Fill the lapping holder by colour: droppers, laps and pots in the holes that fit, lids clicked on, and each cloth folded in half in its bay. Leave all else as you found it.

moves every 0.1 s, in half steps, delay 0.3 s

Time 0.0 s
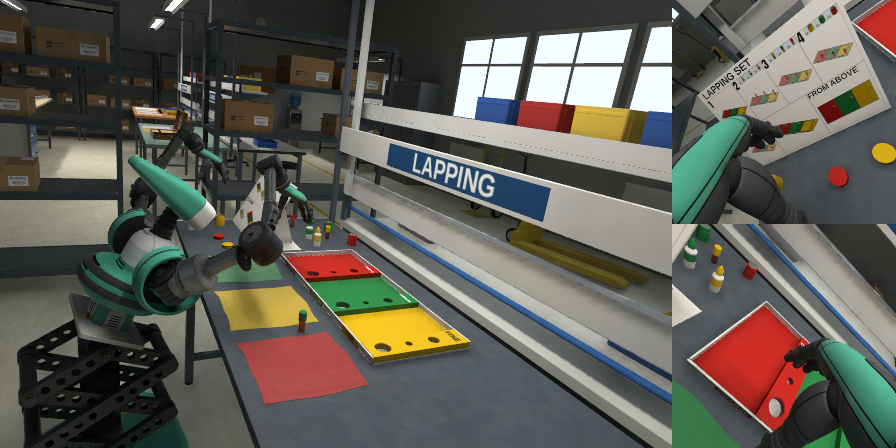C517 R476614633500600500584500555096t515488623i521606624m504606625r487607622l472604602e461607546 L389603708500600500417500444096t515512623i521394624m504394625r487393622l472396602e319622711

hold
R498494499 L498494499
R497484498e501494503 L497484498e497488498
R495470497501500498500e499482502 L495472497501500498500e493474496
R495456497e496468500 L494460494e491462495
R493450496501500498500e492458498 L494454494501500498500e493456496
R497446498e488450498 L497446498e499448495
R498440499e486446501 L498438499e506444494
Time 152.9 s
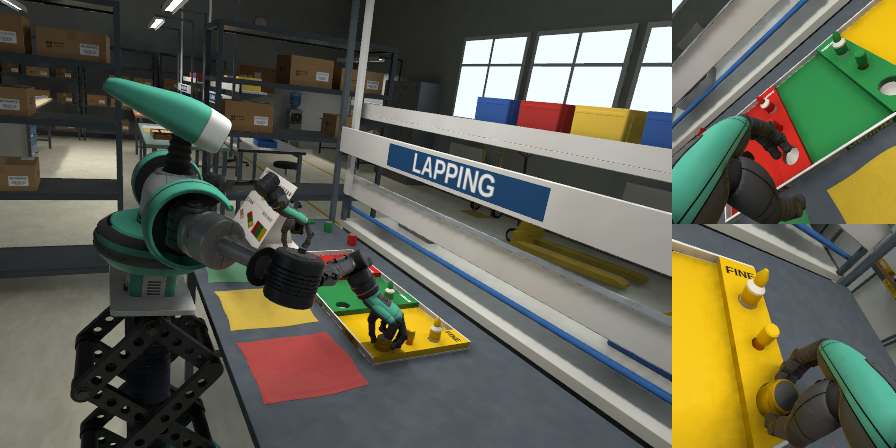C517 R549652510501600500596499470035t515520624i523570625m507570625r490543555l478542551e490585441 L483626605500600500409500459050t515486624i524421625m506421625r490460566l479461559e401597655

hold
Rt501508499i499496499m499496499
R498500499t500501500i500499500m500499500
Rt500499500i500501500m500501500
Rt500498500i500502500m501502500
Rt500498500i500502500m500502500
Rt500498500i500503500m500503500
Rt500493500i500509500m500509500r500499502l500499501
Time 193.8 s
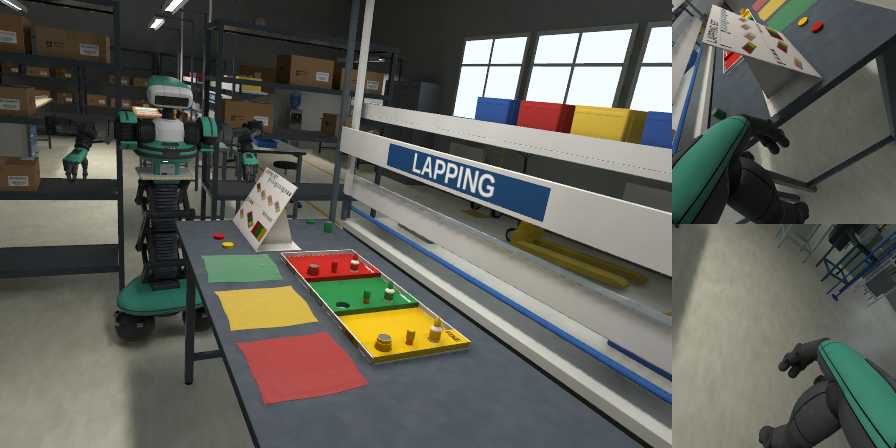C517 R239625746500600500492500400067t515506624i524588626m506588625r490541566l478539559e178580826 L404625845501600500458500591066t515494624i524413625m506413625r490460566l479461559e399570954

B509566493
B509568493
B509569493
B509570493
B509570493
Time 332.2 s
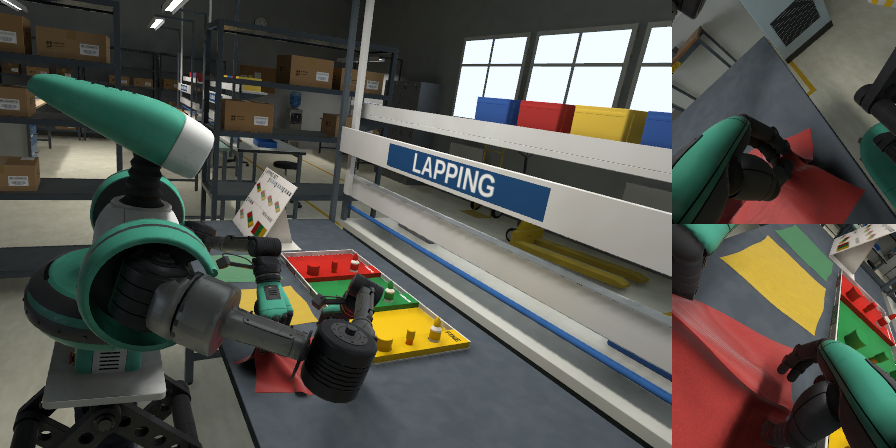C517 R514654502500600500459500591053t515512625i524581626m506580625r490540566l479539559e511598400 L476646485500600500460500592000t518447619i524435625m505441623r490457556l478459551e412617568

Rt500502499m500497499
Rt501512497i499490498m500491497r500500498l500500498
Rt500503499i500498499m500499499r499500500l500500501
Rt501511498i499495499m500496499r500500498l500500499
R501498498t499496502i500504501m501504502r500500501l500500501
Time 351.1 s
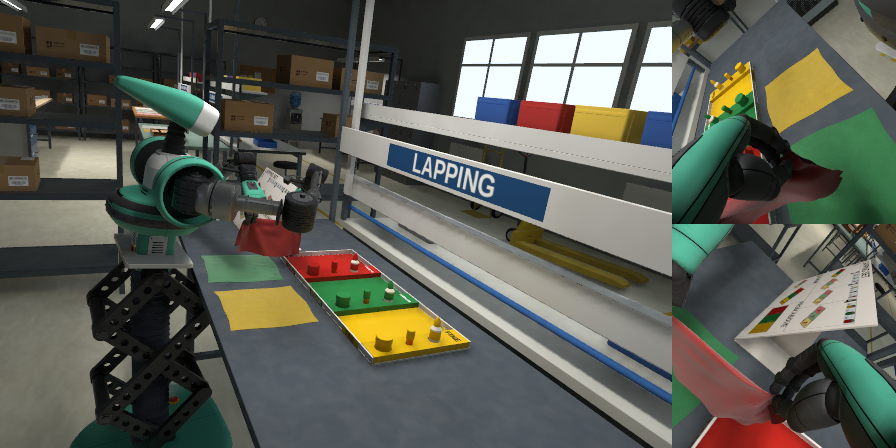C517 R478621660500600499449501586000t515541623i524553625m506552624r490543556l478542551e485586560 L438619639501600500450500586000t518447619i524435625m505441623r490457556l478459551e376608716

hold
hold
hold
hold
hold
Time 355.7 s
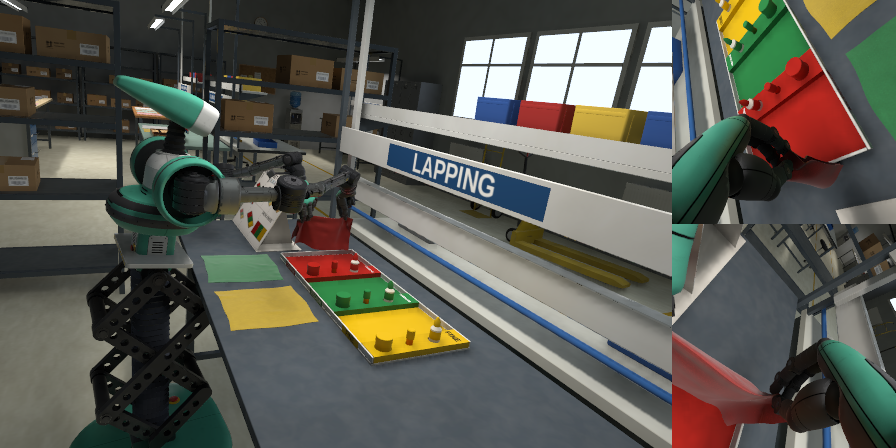C517 R525622689524597509477497597000t515541623i524553625m506552624r490543556l478542551e475582594 L483621673503593536441473576000t518447619i524435625m505441623r490457556l478459551e399597709

R500514500501494498500 L504522489497504498500
R498520499501494498500 L506526485494504499500
R499526497501496498500 L508530482492504498500
R503526490 L508532477494502499500
R508526482500498500500 L509530475495500497500
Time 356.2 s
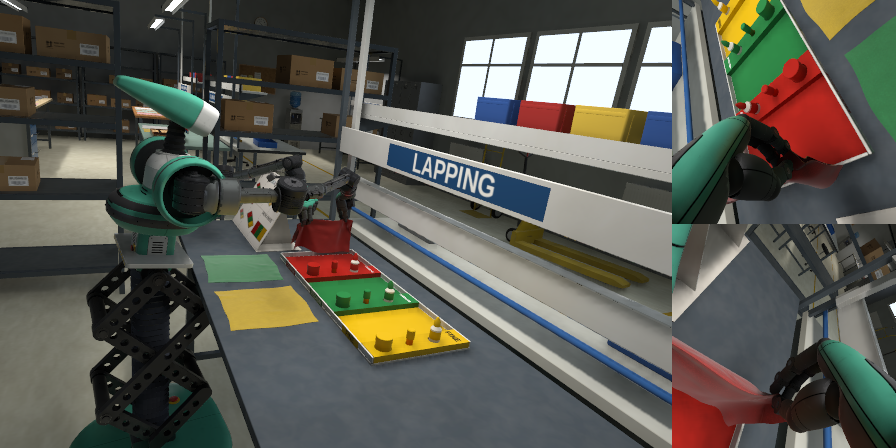C517 R525625689525596511474496596000t515541623i524553625m506552624r490543556l478542551e475584593 L484625671504594533442475578000t518447619i524435625m505441623r490457556l478459551e398600708

R516526468499498502500 L510526474494500499500
R519528458498500503500e517510466 L513526473494500499500
R522528453500500504500e517512462 L513526473494500499500e507510492
R520532456500500504500 L511528472492498498500
R519534458501500505500 L510526474492498498500
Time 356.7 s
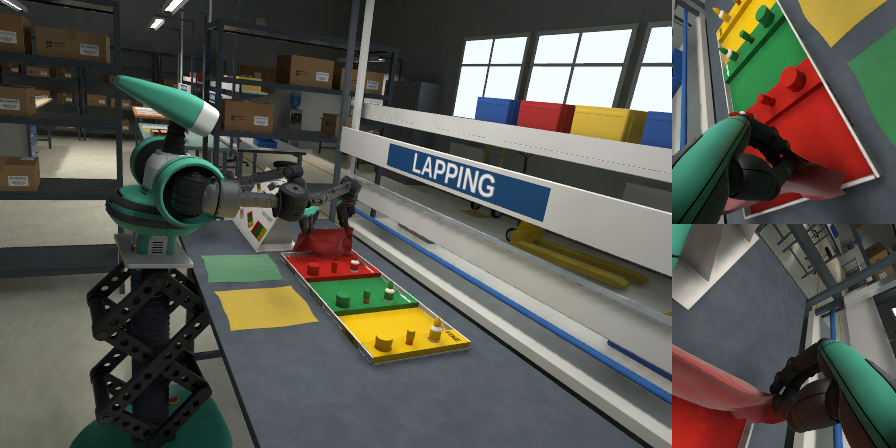C517 R528632683525596511473497596000t515541623i524553625m506552624r490543556l478542551e477587588 L487633664506596528443480580000t518447619i524435625m505441623r490457556l478459551e400604705

R518538460 L510528474492500498500
R518538460501500505500 L511528476490500497500
R517538462 L511530476489500499500
R517540462502500504500 L510530478488498500500
R518540464503500502500 L510530478488500500500
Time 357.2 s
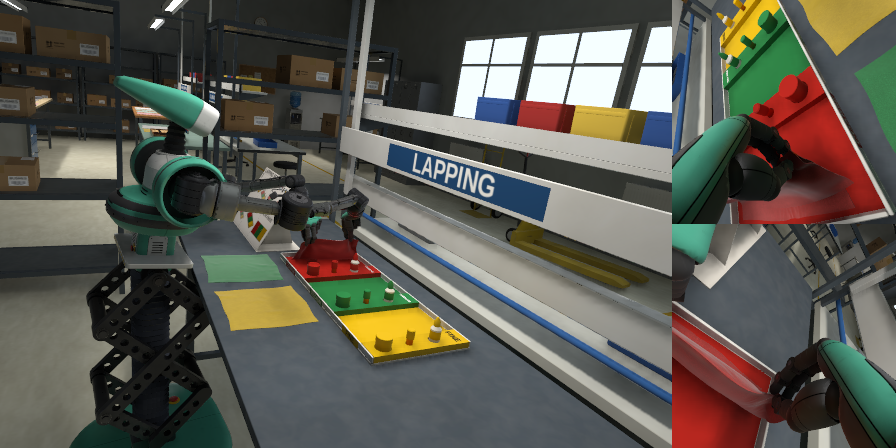C517 R532641673521597511473495596000t515541623i524553625m506552624r490543556l478542551e480593580 L490640657507597521442487580000t518447619i524435625m505441623r490457556l478459551e401608703

R516540463504500505500 L510530478489500499500
R515536465504500505500 L510528478489500499500
R516532468 L507526479489498499500
R513524473502500504500 L508520482492500498500
R509516480 L505516487495500497500
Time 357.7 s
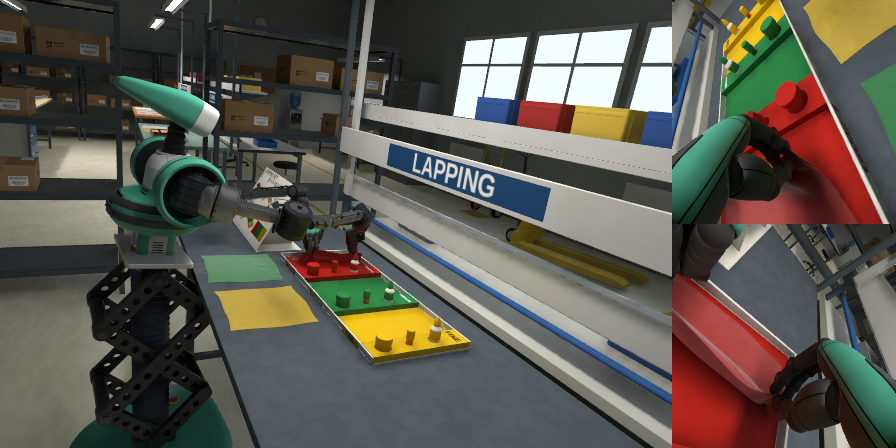C517 R537651663518597514473491596000t515541623i524553625m506552624r490543556l478542551e480598575 L492648651507599512442494581000t518447619i524435625m505441623r490457556l478459551e401613699

R506512485 L503510490495500497500
L500506496
hold
hold
hold
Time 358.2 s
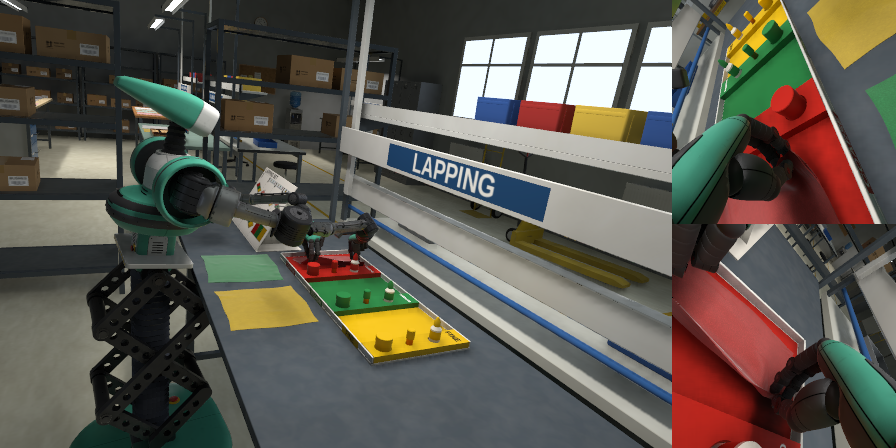C517 R539655658516598515473489596000t515541623i524553625m506552624r490543556l478542551e480601573 L494652648509599506441500581000t518447619i524435625m505441623r490457556l478459551e401616697

hold
R500500500 L499500497
R500502500 L500502496502500501500
R501504498497498501500 L504506493502500504500
R501504498 L505508491502500504500
R501504498496498500500 L505508491503500502500
R501506498 L502508492505500503500
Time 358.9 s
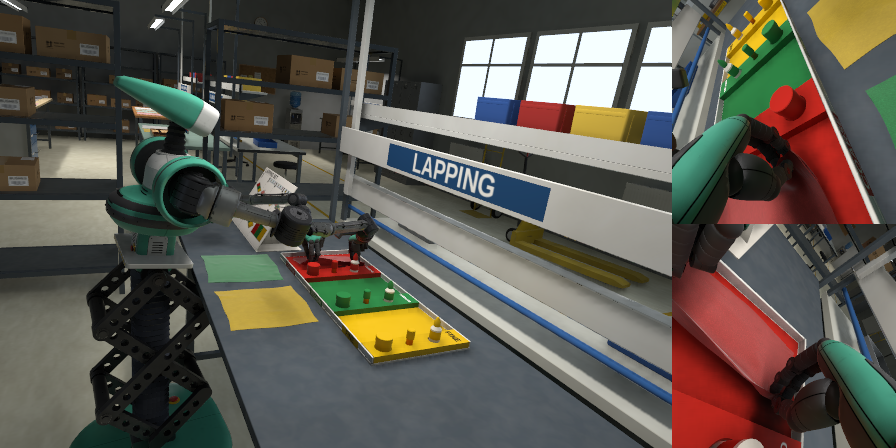C517 R539656658516598515473490596000t515541623i524553625m506552624r490543556l478542551e480601574 L494653647508599507441499581000t518447619i524435625m505441623r490457556l478459551e402616697

R500504500497500498500 L502506492
L503504495
L501502498502500501500
L500500500
R500500500
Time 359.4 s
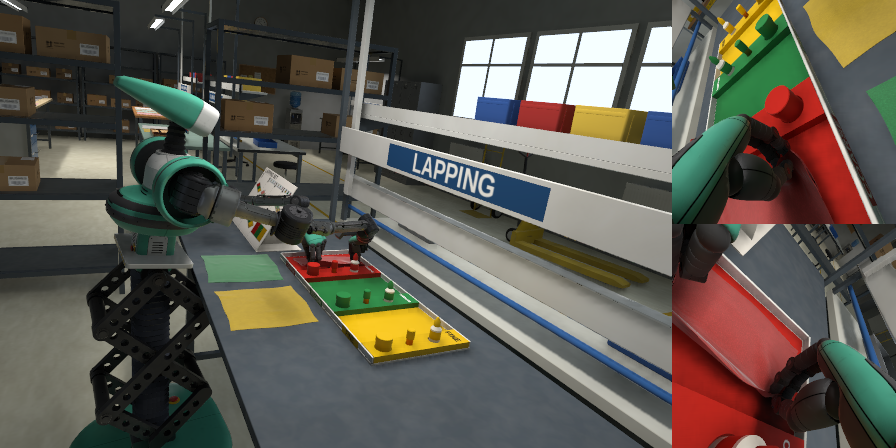C517 R539657658516598512472493596000t515541623i524553625m506552624r490543556l478542551e480600576 L495655646505599510441495581000t518447619i524435625m505441623r490457556l478459551e404615695

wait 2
Rt501511496i498495498m500496497l500500501 Lt500487493i498515495m500507497r500500501
Rt501501499i499502500m501503500r500500503 Lt498503500i499508498m501500500r501502503l500501501
Rt500491501i500510501m501511501r500498508l500499504 Lt497520505i500500499m501493502r500501505l501501505
Rt500487501i500512500m500513501r500499506l501498505 Lt497527505i500497500m501491502r500501505l501502508
Rt499487502i501511501m500511501r500499503 Lt497527504m500490502r500501504
Rt500493501i500505500r500500502 Lt499513502m500496501r500500502
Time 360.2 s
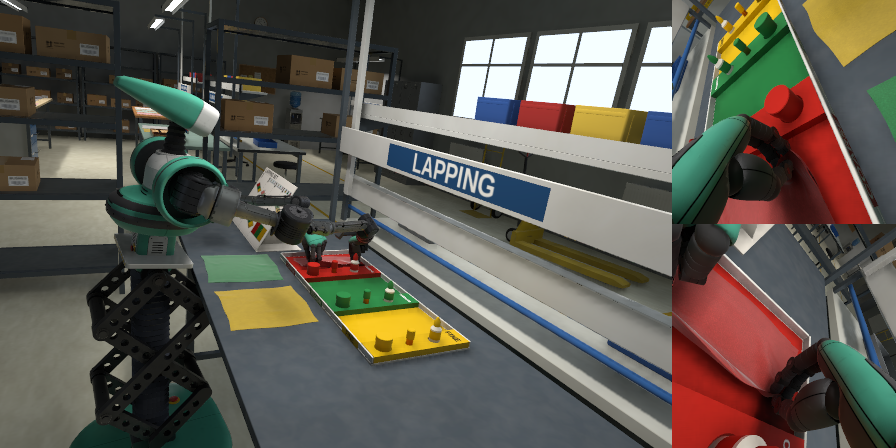C517 R539657658516598512472493596000t516541623i523554625m506553624r490542558l478542552e480600576 L495655646505599511441494581000t518449619i524436625m506441623r490458558l478459552e404615694

Rl500500502 Lt500504500r500500502
Rr500500502 Lt500499500r500500502
Rr500500502l500500502 Lr500500502
Rt500501500 Lr500500502
Rr500499501
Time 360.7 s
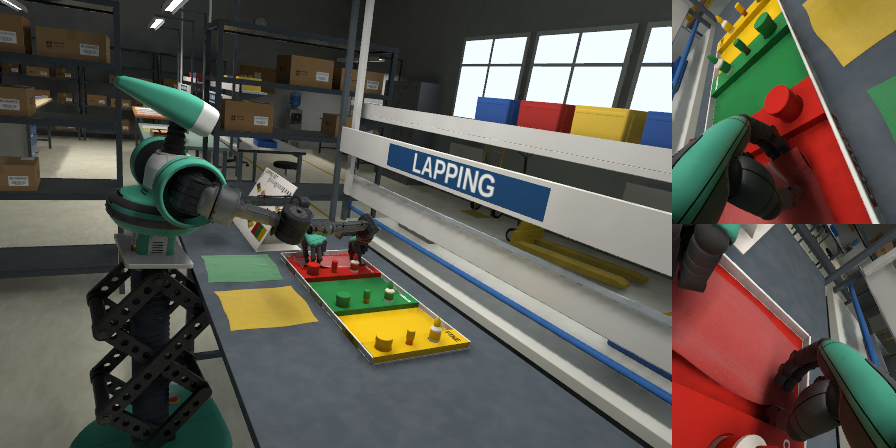C517 R539657658516598512472493596024t515527624i523565625m506566625r490541565l478540558e480600576 L495655646505599511441494581028t515475624i524432625m506432625r490459564l479461559e404615694

Rl500499501 Lr500501501
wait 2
R498496499 L500496500
R497490501l501500500 L500490500
R499482502 L498482499
R498474503 L498476499
R496464502499500502500 L498470499498500499500
R492456502e510476490 L497462498
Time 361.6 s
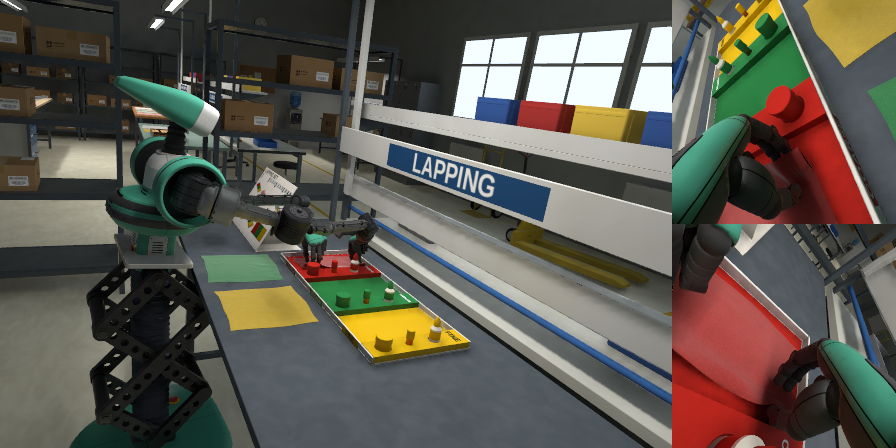C517 R539655658516598512472493596023t515528624i523566625m506566625r490540566l479539559e480600575 L495653646505599511441494581028t515474624i524432625m506432625r490460566l479461559e404615695

R490452501497498501500 L492458498498502499500
R489454499496498502500 L490456497496502500500
R487454499495496504500 L489460496496502500500
R487452499 L487458495496502500500
R487456499496496502500 L487462495496504500500
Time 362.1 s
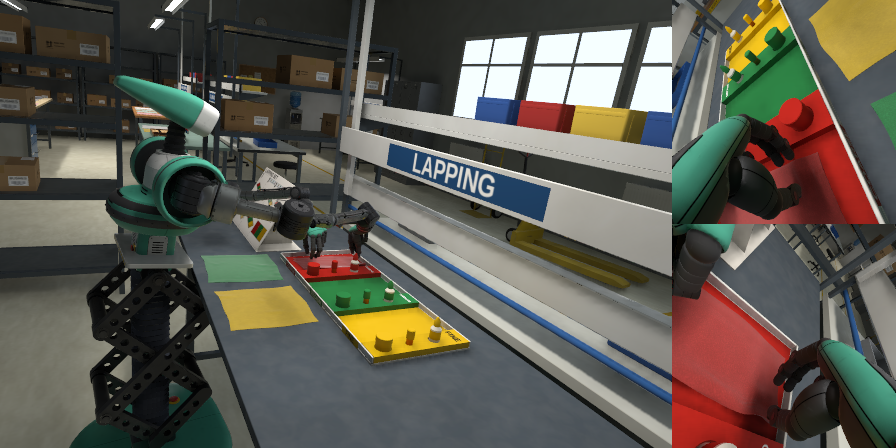C517 R537645659515598510471494596023t515528624i523566625m506566625r490540566l479539559e482595573 L494644645506599509442497581028t515474624i524432625m506432625r490460566l479461559e405612696

R488462498496498502500 L489466496495504501500
R489470499498498503500 L490474497
R492478498 L492480498497500501500
R496486500499498502500 L497488498
L498494499
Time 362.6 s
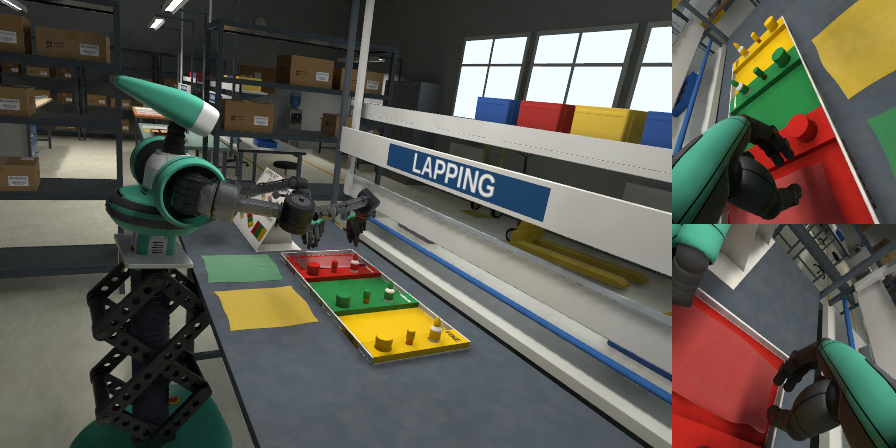C517 R534636659513599508470496595023t515528624i523566625m506566625r490540566l479539559e483591572 L491636644506600505444499583028t515474624i524432625m506432625r490460566l479461559e404610698

R500498500
hold
hold
B496501499
B484504497
B468508494
